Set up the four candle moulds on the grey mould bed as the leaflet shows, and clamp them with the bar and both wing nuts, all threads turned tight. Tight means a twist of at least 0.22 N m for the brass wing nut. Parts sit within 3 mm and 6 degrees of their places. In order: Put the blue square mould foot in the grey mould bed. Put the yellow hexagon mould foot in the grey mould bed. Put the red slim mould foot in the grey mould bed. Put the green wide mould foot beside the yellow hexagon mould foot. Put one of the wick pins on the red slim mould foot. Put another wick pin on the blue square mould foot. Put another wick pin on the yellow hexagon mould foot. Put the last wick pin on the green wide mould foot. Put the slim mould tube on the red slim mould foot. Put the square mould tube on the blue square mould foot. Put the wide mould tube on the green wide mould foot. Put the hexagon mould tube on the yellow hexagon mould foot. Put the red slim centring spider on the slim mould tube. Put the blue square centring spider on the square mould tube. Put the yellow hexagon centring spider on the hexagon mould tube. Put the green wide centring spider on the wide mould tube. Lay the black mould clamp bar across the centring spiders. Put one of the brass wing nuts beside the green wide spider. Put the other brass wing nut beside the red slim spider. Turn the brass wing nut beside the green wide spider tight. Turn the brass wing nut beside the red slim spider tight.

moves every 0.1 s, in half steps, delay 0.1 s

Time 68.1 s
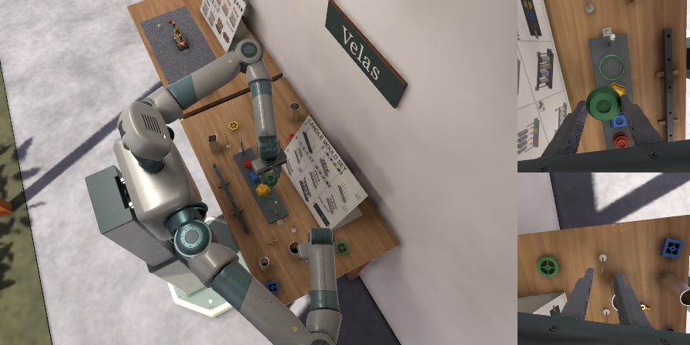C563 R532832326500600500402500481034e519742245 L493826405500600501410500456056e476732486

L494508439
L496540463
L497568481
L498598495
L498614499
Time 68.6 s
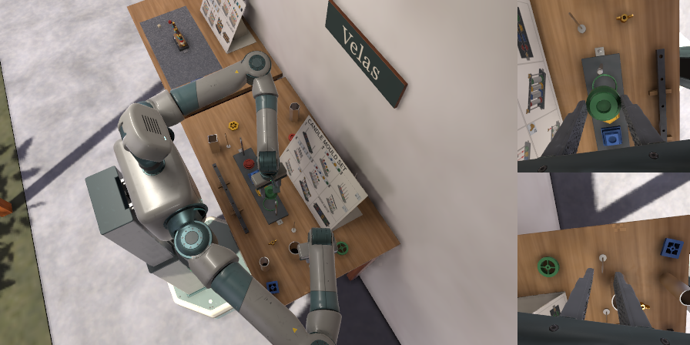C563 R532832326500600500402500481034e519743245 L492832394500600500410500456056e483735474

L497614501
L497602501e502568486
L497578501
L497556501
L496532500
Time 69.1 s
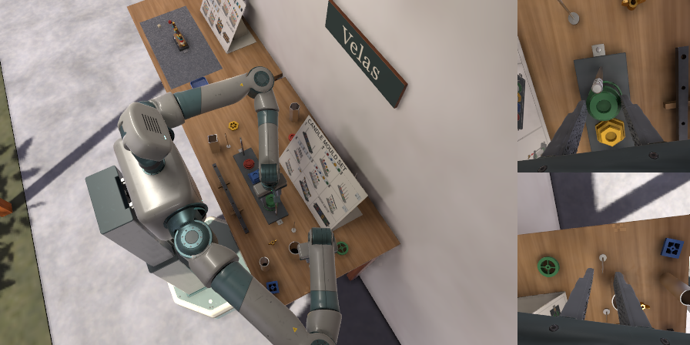C563 R532832326500600500402500481034e519742245 L492854394500600500410500456056e484751471

hold
hold
L497500501
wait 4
L497500501
hold
hold
L494506504500498500500
L491512505
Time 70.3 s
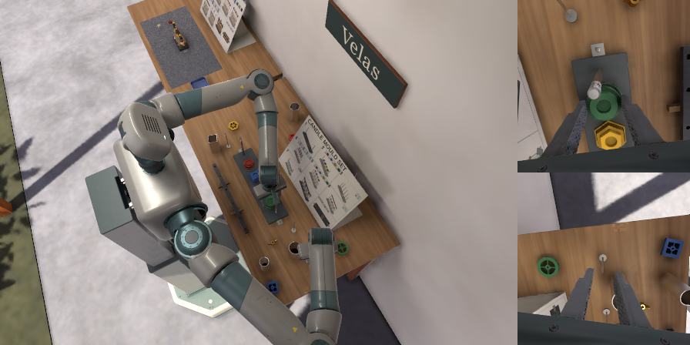C563 R532832326500600500402500481034e519742245 L492856394500600500410500456056e483754471

L491518505
L494518504
L497516503
L497514501
L497514501
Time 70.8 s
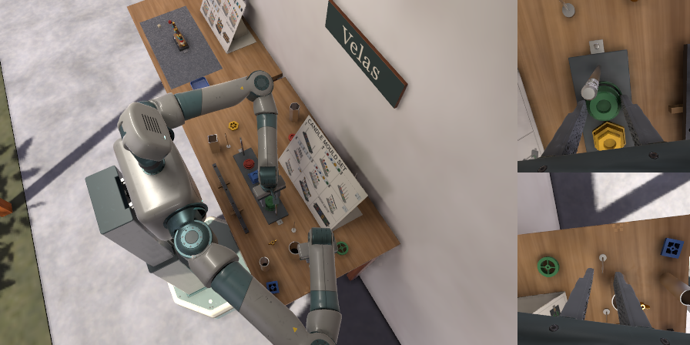C563 R532832326500600500402500481034e519742245 L491860395500600500410500455056e483756471

L496514498
hold
L497506501
hold
hold
R499508502 L497502501500500500516
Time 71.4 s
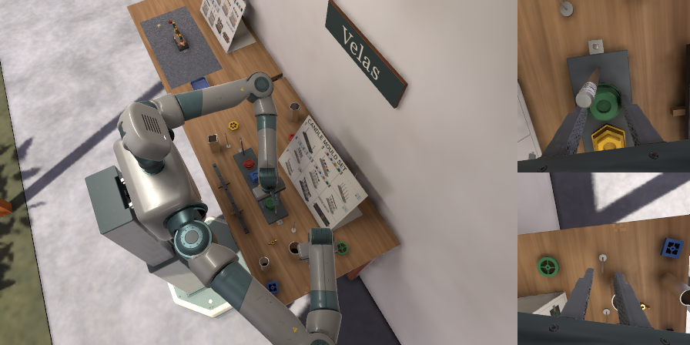C563 R532832326500600500402500481034e519742245 L491861395500600500410500456056e483758471

R501514503 L497498501
R501518503 L497484503
R499520502 L495466507500500500488
R497526501 L490446524
R497532501 L482436542
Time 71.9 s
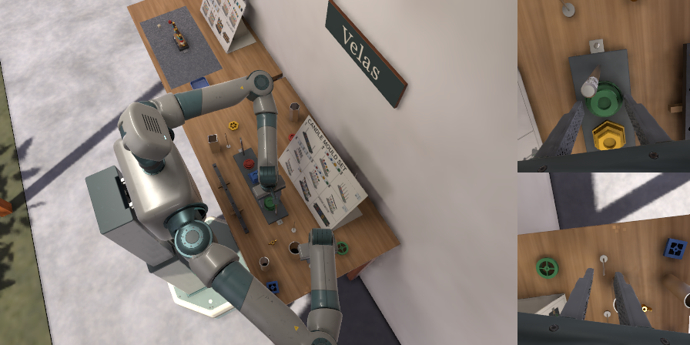C563 R533835326500600500402500481034e519743246 L491858396500600500410500455060e483756472

R497534501 L474434571e467436573
R497530501 L463438595e451432588
R497522501 L459440611
R497512501501500498466 L457440616
L455440615
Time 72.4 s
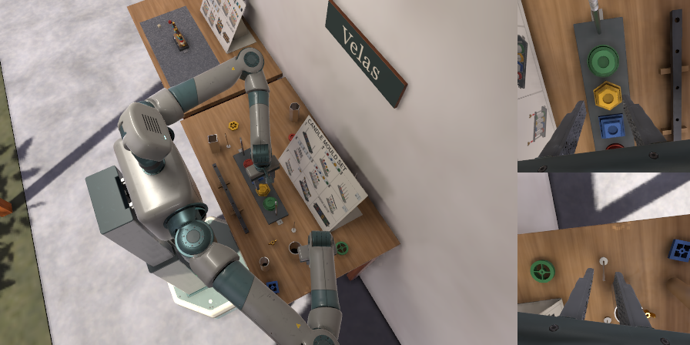C563 R533841326500600500402500481026e520746247 L484842416500600500410500455060e471741492

R498504499 L454440617
L455440615e394434596
L457440616e382436593
L457442616e374438585
L456444618e364446579
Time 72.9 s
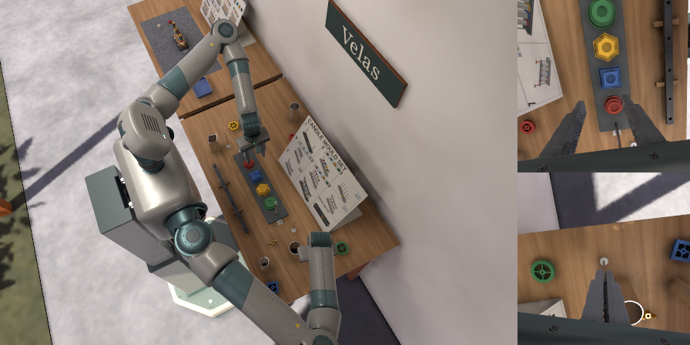C563 R533841326500600501402500481003e520746246 L475829441500600500410500455060e447728514

L455448620e356456571
L452456621e348470565
L451472625e346486556
Re505494504 L452482627e345498547
L454490628
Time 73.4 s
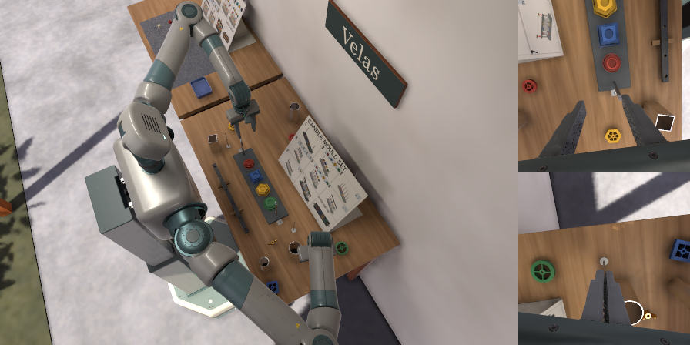C563 R533841326500600501402500481003e520746246 L465820468500600499410500456060e413722528

L454492628e348534530
L451494629
L452494627
L456492618
L460494603
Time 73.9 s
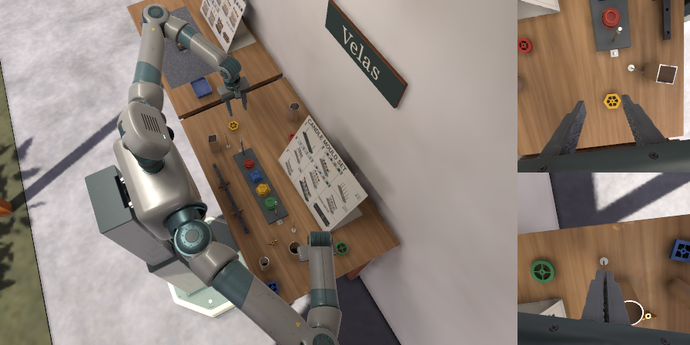C563 R533841326500600500402500481003e521745247 L456818493500600499410500456060e387728532

R498502499 L470496579
L480498557503500499500
L489498530
hold
hold
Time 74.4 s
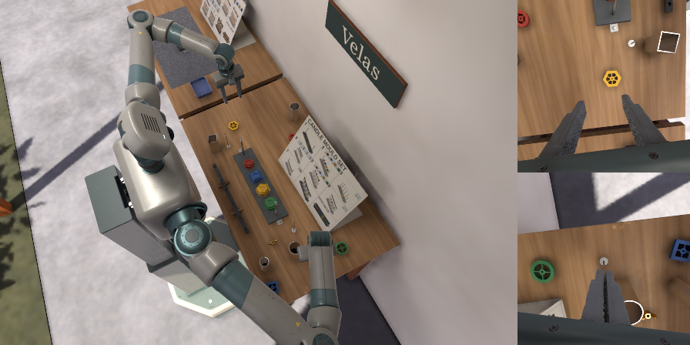C563 R532841326500600500402500481003e521745247 L451817507500600499410500456060e371732531

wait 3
L499502497
hold
hold
R497484501
R497464503
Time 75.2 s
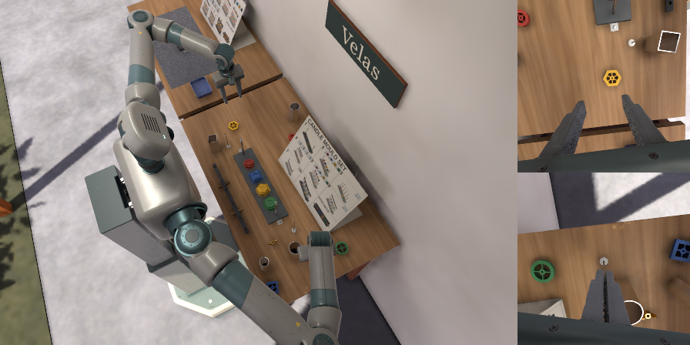C563 R532841326500600500402500481003e521745247 L451817507500600500410500456060e371732531

R494432508
R489408515
R485390524500498500500
R479384534
R470396550499496502500e532452542
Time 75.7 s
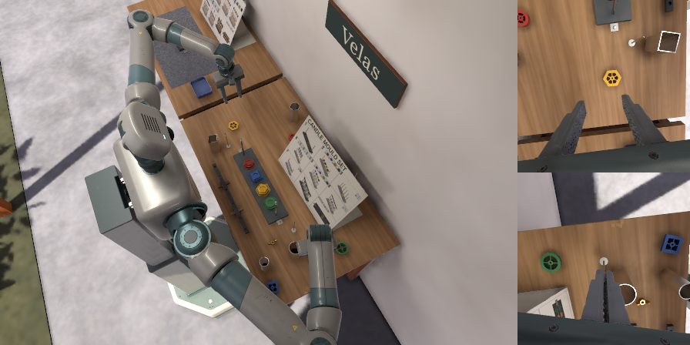C563 R531827329501600501402501481003e520740246 L451817507500600500410500456060e371732531

R459414570499496502500
R449434589499494502500
R441448603499492502500
R435456611499492502500
R433458615500492500500e569452638
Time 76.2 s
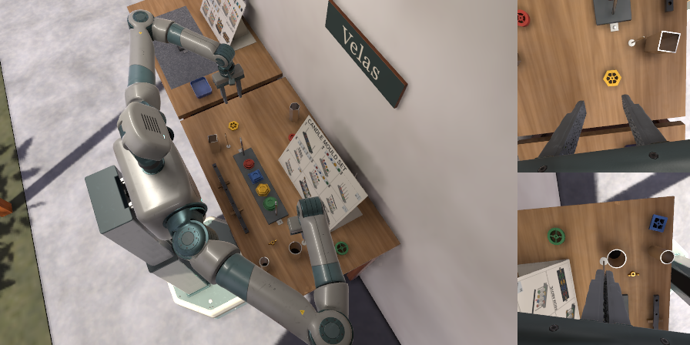C563 R523808344500600500403501477003e530731260 L451817507500600500410500456060e371732531

R433458615502492501500e557450646
R433458615502492501500
R433460615502494501500
R433466615502494501500
R433482615502492501500
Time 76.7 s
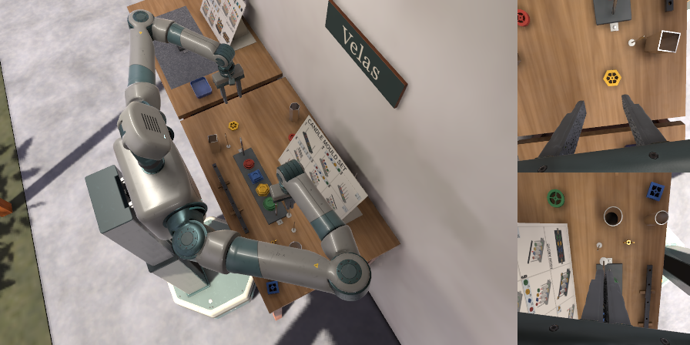C563 R507798372501600500404501471003e544719299 L451817507500600500410500456060e371732531

R433500615502492501500e507478660
R434524613502492501500e501498659
R436542609502492501500
R436556608502492501500
R439562607502494501500
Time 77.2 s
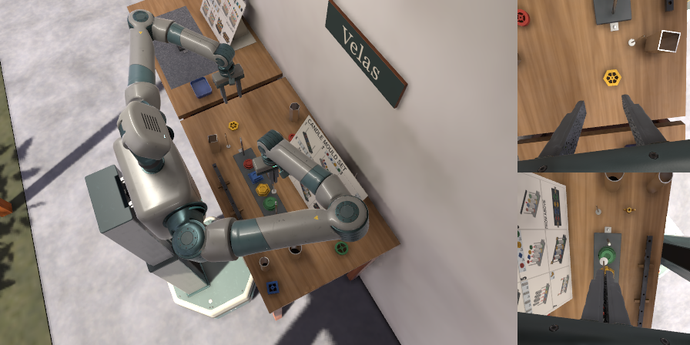C563 R493800397500600499406500466003e544719334 L451817507500600500410500456060e371732531

R440564605502494501500
R440564605503494499500
R440564605503492499500
R441564607503492499500e452542621
R442564606502492501500
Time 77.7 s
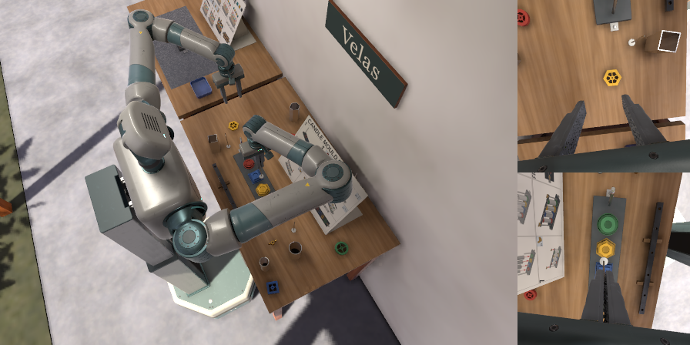C563 R481812418500600499408500462003e538728358 L451817507500600500410500456060e371732531

R442564604502494501500
R446560594503494499500
R454554582
R467546562503496499500
R478534541
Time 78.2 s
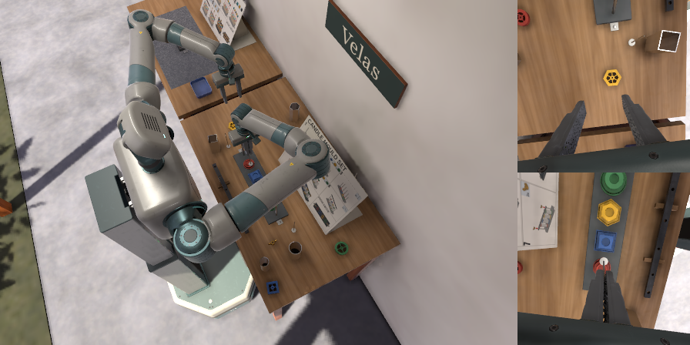C563 R468826442500600499410500457003e524739384 L451817507500600500410500456060e371732531

R489522519
hold
hold
hold
hold
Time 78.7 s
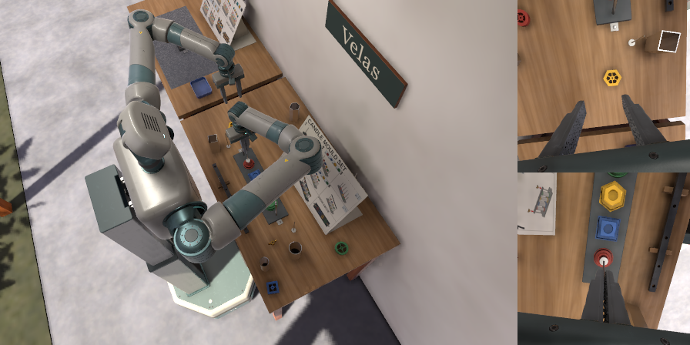C563 R466830446500600500410500456003e523742386 L451817507500600500410500456060e371732531

hold
hold
R500500496
R501500494
hold
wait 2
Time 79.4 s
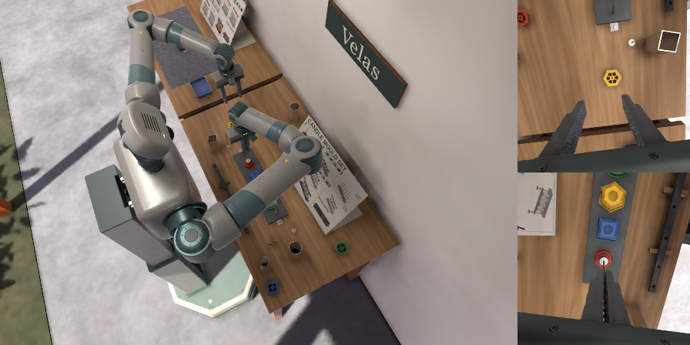C563 R466830446500600500410500456003e523742386 L451817507500600500410500456060e371733531

R498510499
R500518500
R500524500
R501522498
R499520497
R499516497
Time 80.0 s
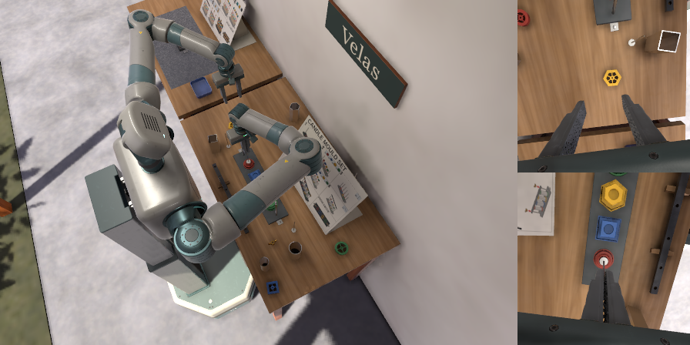C563 R467833446500600500410500456003e523744386 L451817507500600500410500456060e371733531

hold
hold
hold
R499504497502498501521
hold
hold
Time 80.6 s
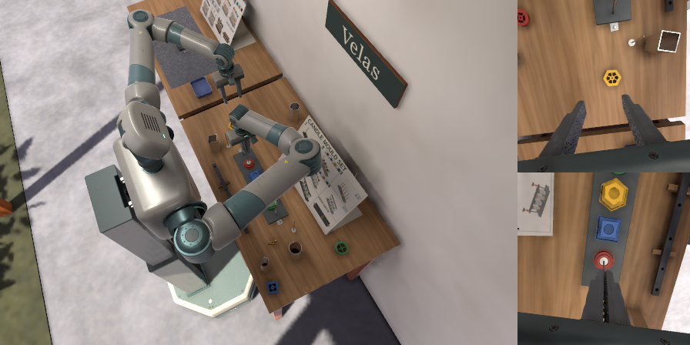C563 R467835446500600500410500456008e522745386 L451817507500600500410500456060e371732531

R499500497500500500500
R499490497
R500474496
R505458489e508464492
R512448477500502500500
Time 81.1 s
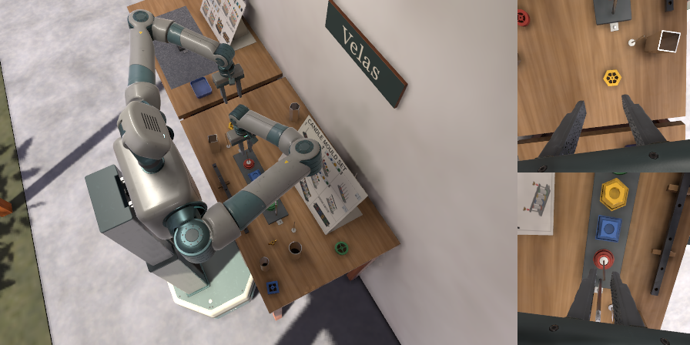C563 R467832446500600500410500456024e523743385 L451817507500600500410500456060e371732531

R526452455500504500500
R540468428500508500500
R556480404500508500510
R564490391500510500500
R570492382500510500500e561480385
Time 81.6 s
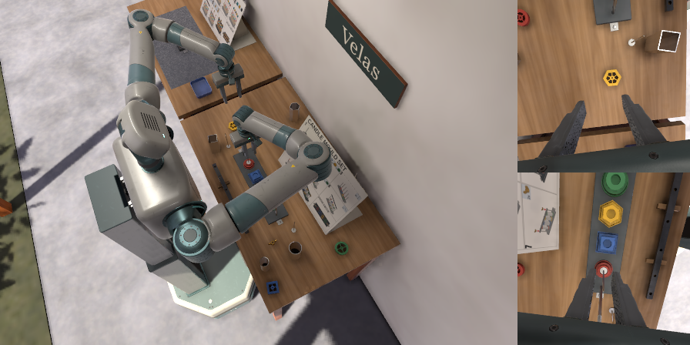C563 R473825436500600501409500459034e530737376 L451817507500600500410500456060e372732531

R571494380498512499500
R571492380498510499500
R571492380497510501500
R571492380497510501500
R572494378497512501500e528484353
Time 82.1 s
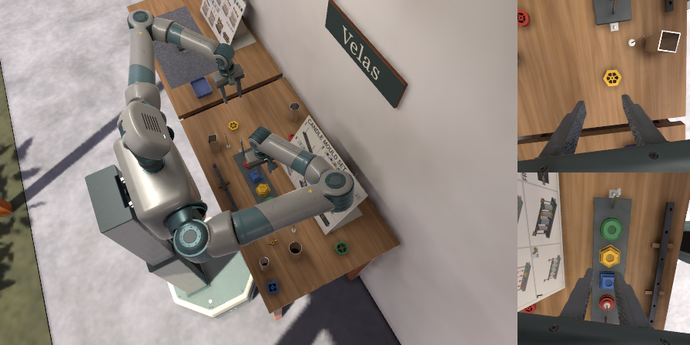C563 R490822408500600501406500467034e544733342 L451817507500600500410500456060e371733531

R572496379498512499500e519484349 Le508490501
R570498378500510500500e510484345
R568506381500510500500e501494346 L499500497
R568520383498510499500e494508347
R564538392498510499500e486520366
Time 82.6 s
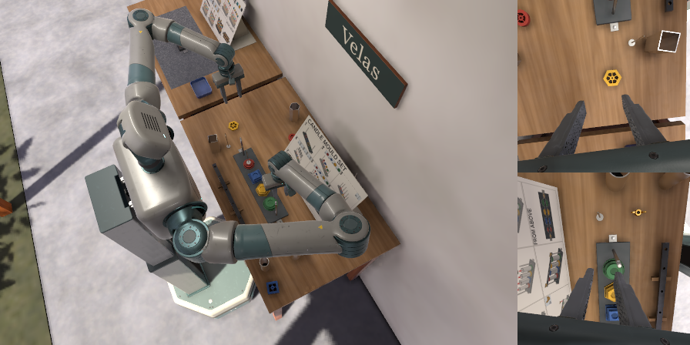C563 R506822383500600501403500475034e547732308 L451817507500600500410500456060e371731531

R556548406498508499500e483528382
R543550425498506499500
R530542445498506499500
R519526467
R509514484
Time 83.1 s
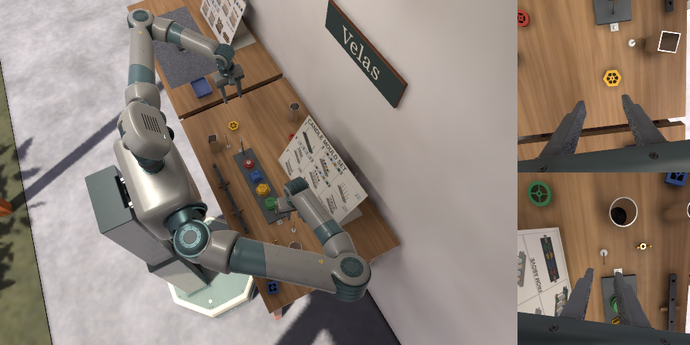C563 R516830366499600500402500480034e544737290 L451817507500600500410500456060e371732531

hold
hold
hold
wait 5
R496508500
R494514499
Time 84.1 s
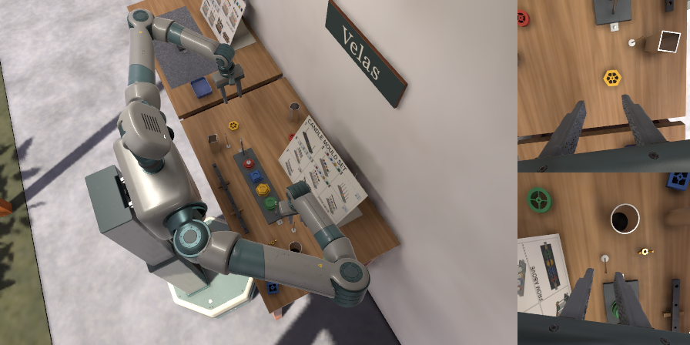C563 R517832364500600500402500480034e543738288 L451817507500600500410500456060e371732531

R492520499
R494522498
R496528498
R496534498
R498536499
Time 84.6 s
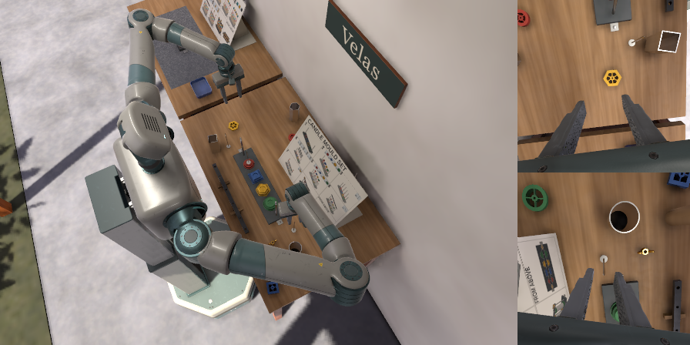C563 R516835364500600500402500480034e543740289 L451817507500600500410500456060e371732531

R499534497
R499524497
R499514497503500499466
hold
R499504497
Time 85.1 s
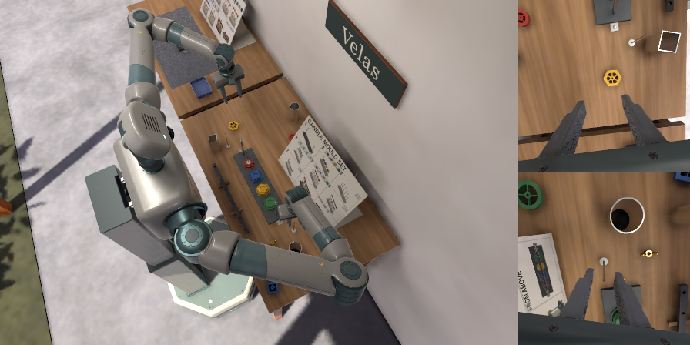C563 R516841364500600500402500480022e544745290 L451817507500600500410500456060e371732531

R498504499500500500500
hold
hold
hold
hold
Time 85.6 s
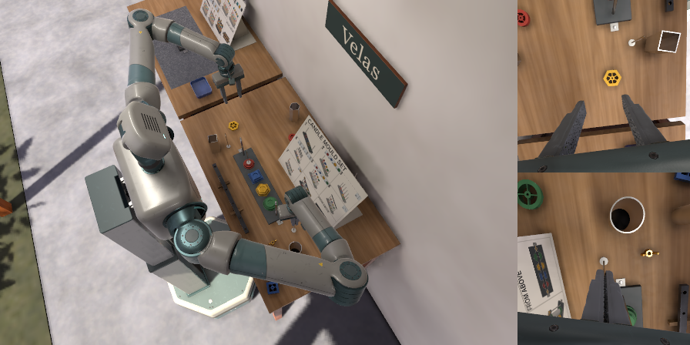C563 R516841365500600500402500480002e543745290 L451817507500600500410500456060e371732531

hold
R499486502
R497470512
R494458534500498500500e510468537
R488460558500494500500e516468568
R481468590500492500500e519474604
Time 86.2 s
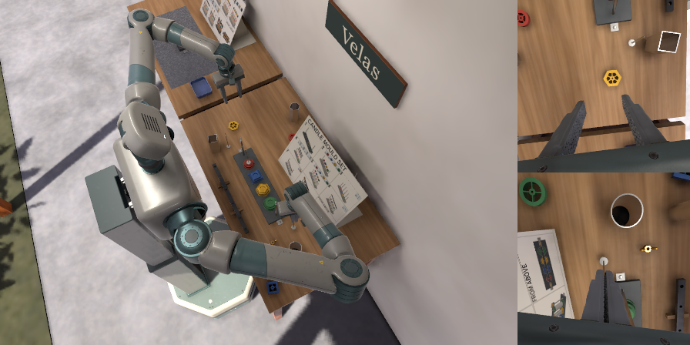C563 R515836369500600501402500479002e545741295 L451817507500600500410500456060e371731531

R474476611500490500500e518486625
R462482623500488500500e513490641
R453480625502486501500e505492646
R442482621502486501500e496492646 Le502498501
R432484617503486499500
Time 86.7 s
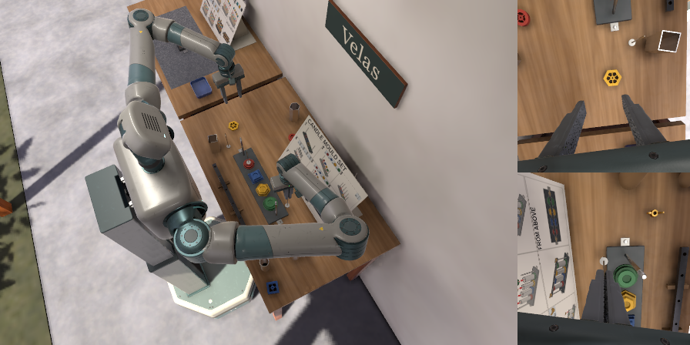C563 R509831393500600500404500472002e547738318 L451817507500600500410500456060e371731531

R425488609503488499500
R417486606502488501500
R408490598502488501500
R400496590502486501500e457506630
R403502578500488500500e456502618
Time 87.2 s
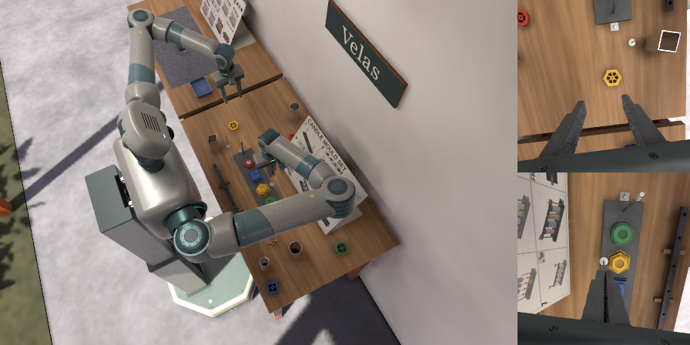C563 R492828416500600500407500463002e543739348 L451817507500600500410500456060e371732531

R411504564500490500500
R431508544502492501500
R449510528
R473510512
hold
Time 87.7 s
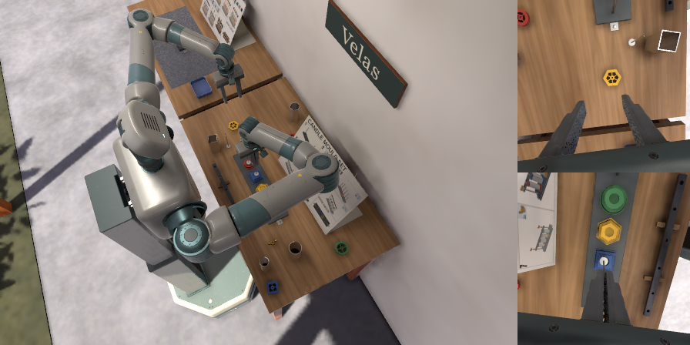C563 R476829428500600500410500456003e534740369 L451817507500600500410500456060e372732531

hold
hold
R499510497
R498520499499498497500
R499524497
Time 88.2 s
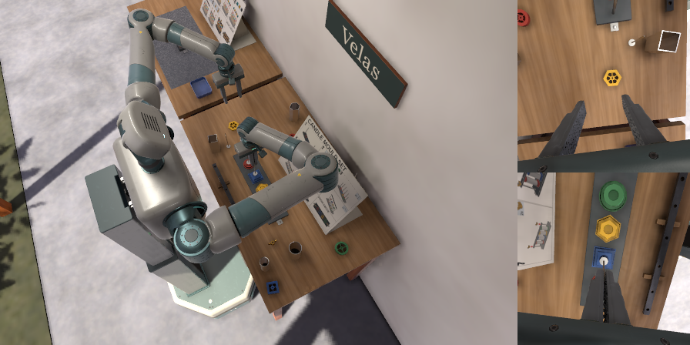C563 R475831429500600501410500456003e533742371 L451817507500600500410500456060e372732531

R499522497
R499516497
R499514497
hold
R499506497
